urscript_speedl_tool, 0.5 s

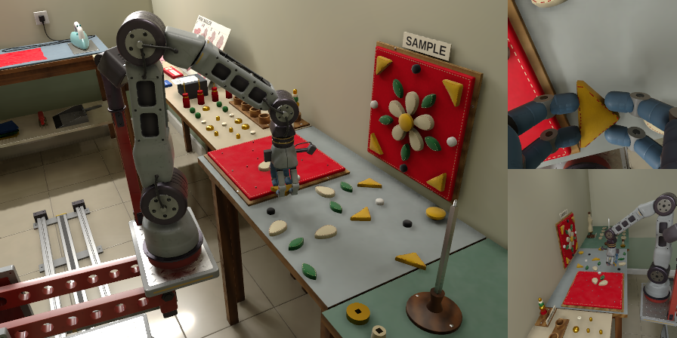R 50 704 1100, 0 100 -1, 18 -1 -98, 22, tips 18 -19 130, 18 19 131, -18 20 131, -18 -19 130. Base. Camera 756, -3 50 87, 100 5 0

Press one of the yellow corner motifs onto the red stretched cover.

speedl(in_tool([-0.118, -0.146, 0.010, -0.01, 0.00, 0.86]), a=5)
rq_move(240)
set_thumb([0.000, 0.000, 0.000])
set_index([0.000, 0.000, 0.000])
set_middle([0.000, 0.000, 0.000])
set_ring([0.000, 0.000, 0.000])
set_base([0.000, 0.000, 0.000])
